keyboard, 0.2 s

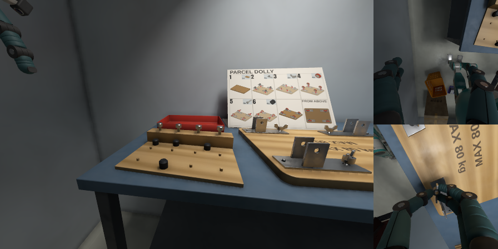R 444 61 187, 2 100 5, 43 -6 90, 6, tips 0 -13 145, 12 11 146, -12 9 147. L -324 -43 221, -1 100 0, 99 1 -13, 126, tips 0 75 145, 12 -74 147, -12 -74 147. Base. Camera 156, 0 25 97, 100 0 0

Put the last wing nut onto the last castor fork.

R> d22 f10 s3 x6 index 0 -2 -1
